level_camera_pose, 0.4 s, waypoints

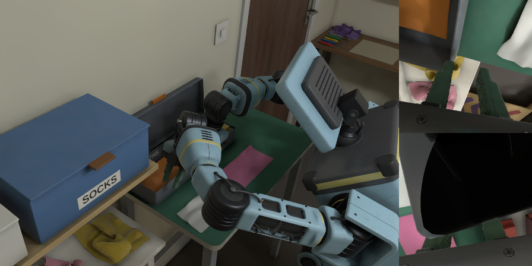R 66 870 1077, -14 99 1, -80 -12 60, 30. L -42 870 936, -28 94 -19, 79 11 -61, 30. Base. Camera 966, 3 59 81, 100 -6 0
R517717519486599501420488560030 L489717484472594481579511439030 B500500500

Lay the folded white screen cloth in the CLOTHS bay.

R527730510500600498420501560030 L500730475491599487579499439030
